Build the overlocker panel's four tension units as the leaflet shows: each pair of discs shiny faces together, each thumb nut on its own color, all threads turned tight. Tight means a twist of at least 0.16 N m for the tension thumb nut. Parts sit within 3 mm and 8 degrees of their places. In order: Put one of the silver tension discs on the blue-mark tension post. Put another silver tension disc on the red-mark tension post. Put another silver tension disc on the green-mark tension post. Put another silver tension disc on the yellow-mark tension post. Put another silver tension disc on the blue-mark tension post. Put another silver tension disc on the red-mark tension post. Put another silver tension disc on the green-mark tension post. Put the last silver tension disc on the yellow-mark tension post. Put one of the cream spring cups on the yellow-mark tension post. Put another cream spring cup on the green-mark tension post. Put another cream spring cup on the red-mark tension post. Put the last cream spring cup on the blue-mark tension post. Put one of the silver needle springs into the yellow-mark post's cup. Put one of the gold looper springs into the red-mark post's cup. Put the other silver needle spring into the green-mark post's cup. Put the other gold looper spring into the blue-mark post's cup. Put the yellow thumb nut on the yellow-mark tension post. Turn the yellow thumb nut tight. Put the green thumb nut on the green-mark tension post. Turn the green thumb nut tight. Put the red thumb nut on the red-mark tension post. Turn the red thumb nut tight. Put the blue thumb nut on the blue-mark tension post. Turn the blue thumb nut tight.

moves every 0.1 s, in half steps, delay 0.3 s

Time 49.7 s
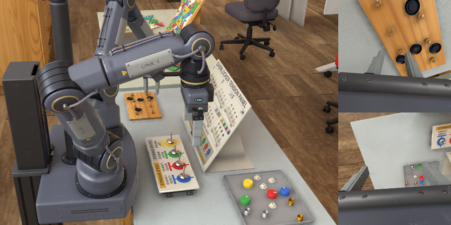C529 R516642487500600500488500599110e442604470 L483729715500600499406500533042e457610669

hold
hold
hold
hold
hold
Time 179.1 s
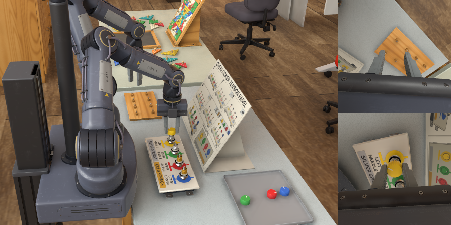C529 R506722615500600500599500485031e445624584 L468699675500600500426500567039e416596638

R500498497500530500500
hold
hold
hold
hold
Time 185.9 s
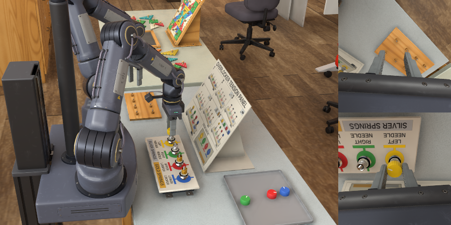C529 R506722615500600500495500600031e461613574 L468699675500600500426500567039e416596638

R501500499500620500500
R501500499499616499500
R503500497499616499500
R501500496500618500500e462534525
R500500497500616500500
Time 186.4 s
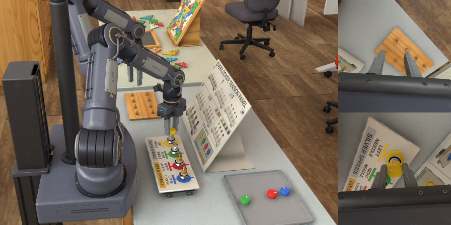C529 R506722615500600500583500555031e451619581 L468699675500600500426500567039e416596638

R500500497499616499500
R500500497500612500510
R500500497500570500508
R500500497500528500500
hold
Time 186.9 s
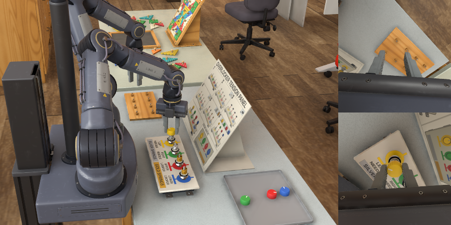C529 R506722615500600500590500457031e443627586 L468699675500600500426500567039e416596638

hold
hold
hold
hold
R499498499500454500500e507492496
R499498499500408500500
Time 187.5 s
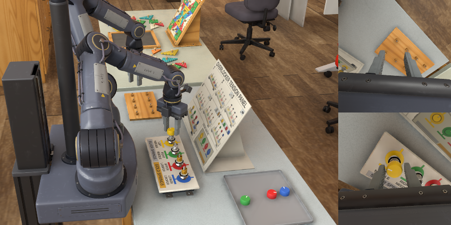C529 R506722615500600500579500438039e442628586 L468699675500600500426500567039e416596638

R500498497500386500500
R500498497500382500500
R500498497500382500500e531472479
R499498499500384500500
R499500499500384500500
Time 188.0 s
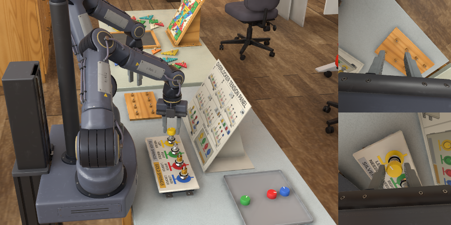C529 R506722615500600500599500516039e447622583 L468699675500600500426500567039e416596638

R499498499500382500500
R500498497500382500500
R500498497500384500500e538480478
R500500497501382501500
R497500497500382500500
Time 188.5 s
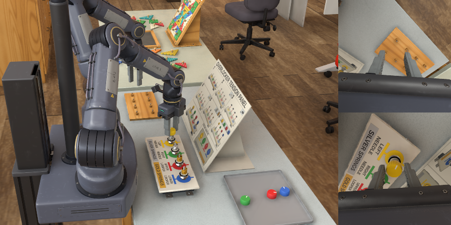C529 R506722615500600500538500593039e457615577 L468699675500600500426500567039e416596637

R499500499500382500500
R499498499500382500500e540488478
R500498497500382500500
R500498497500384500500
R499500499500382500500
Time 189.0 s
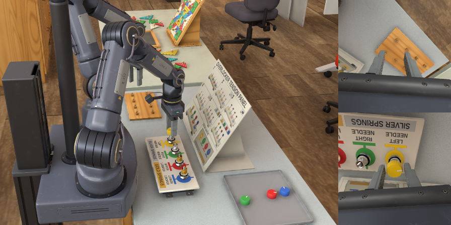C529 R506722615500600500447500585039e468611571 L468699675500600500426500567039e416596638

R499498499500384500500
R499498499500384500500e539500479
R498498496500384500500
R499498499500384500500
R500498497500382500500
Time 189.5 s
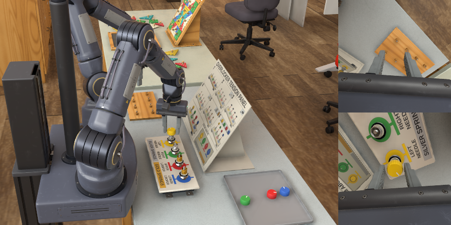C529 R506722615500600500400500498039e479610564 L469699675500600500426500567039e416596638

R499500499500384500500
R497500497500384500500e538508481
R497500497500382500500
R500498497500384500500
R500500497500382500500
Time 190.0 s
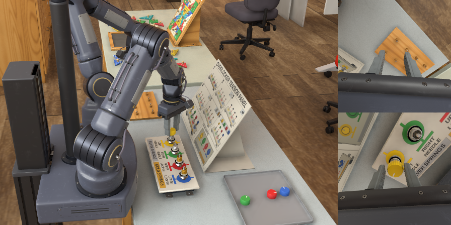C529 R506722615500600500451500413039e490611559 L469699675500600500426500567039e416596638

R499500499500384500500
R497498497500386500500e535516483
R499498499500390500500
R499498499500430500500
R499500499501470501500
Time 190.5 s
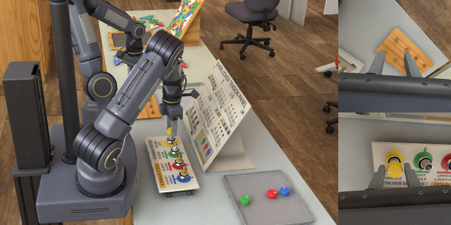C529 R506722615500600500550500413039e500615553 L469699675500600500426500567039e416596638

hold
R497500497500500500482
hold
hold
R500498497
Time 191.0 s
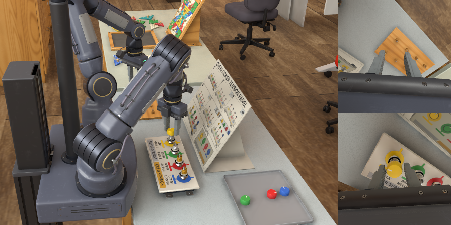C529 R506722615500600500575500434039e503617552 L469699675500600500426500567039e416596638

hold
hold
hold
hold
R500498497500548500500
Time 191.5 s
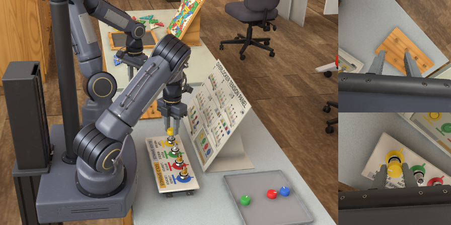C529 R506722615500600500575500433031e503617552 L469699675500600500426500567039e416596638

R500498497500594500500
R500498497500616500500e458480521
R499498499500616500500
R499498499500620500500
R499498499500618500500
R499498499500616500500
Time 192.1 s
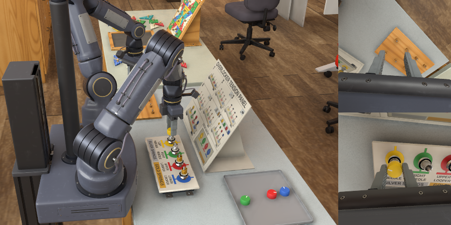C529 R506722615500600500501500400031e496613555 L468699675500600500426500567039e416596638

R499498499500618500500
R499498499500618500500e453492527
R499498499499618499500
R500498500499616499500
R500498500500618500500
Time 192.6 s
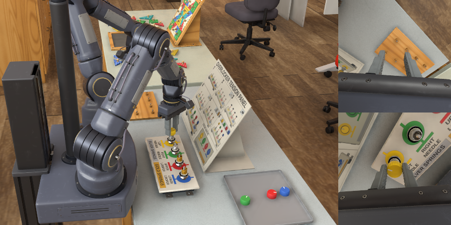C529 R506722615500600500415500448031e486610561 L469699675500600500426500567039e416596638

R500498500500616500500
R500498500500618500500
R500498500500616500500e453506527
R500498500500616500500
R501498501500616500500
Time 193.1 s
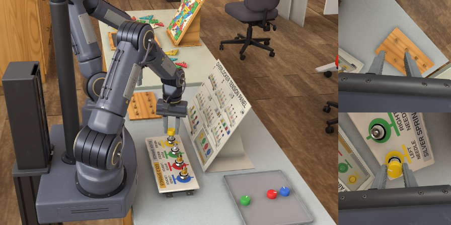C529 R506722615500600500407500538031e475610567 L468699675500600500426500567039e416596638

R503498500501616499500
R503498500501618499500
R501498499499620499500
R501498499499620499500e451520531
R501498499499618499500
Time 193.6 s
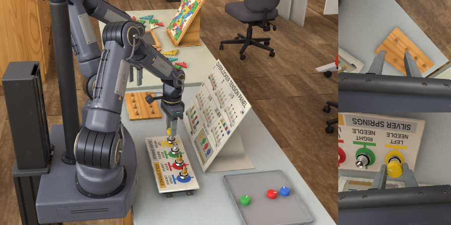C529 R505722615499600500494500600031e464612573 L468699675500600500426500567039e416596638

R503498497499618499500
R503498497499616499500
R503498497499618499500e457532528
R501498496500616500500
R501498496500616500500
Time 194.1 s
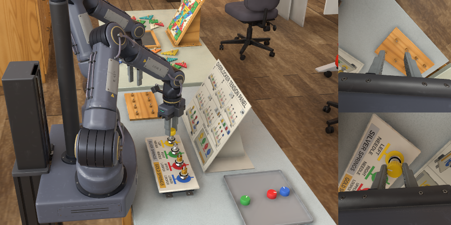C529 R506722615500600500584500555031e453618579 L468699675500600500426500567039e416596638

R501498496499616501500e465536525
R501498496499618501500
R500498497499610501510
R500498497499570499508
hold
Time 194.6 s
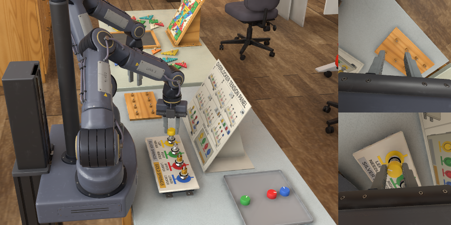C529 R506722615500600501590500457031e444626586 L468699675500600500426500567039e416596638

hold
R498498496499500501500
hold
hold
hold
